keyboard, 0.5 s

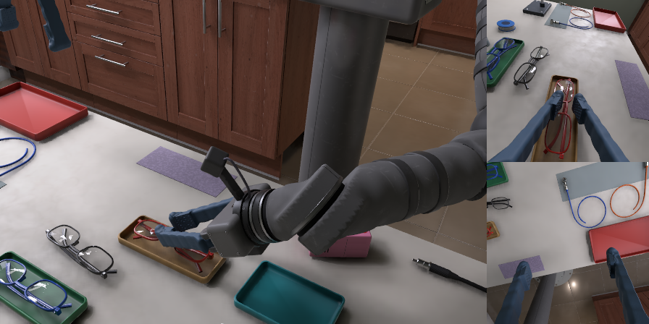R -328 260 715, 0 100 0, -81 0 59, 124. L -88 462 484, -73 54 42, 50 0 86, 16. Camera 499, 2 58 82, 100 -3 0

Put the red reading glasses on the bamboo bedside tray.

L> d7 r51 s3 z40
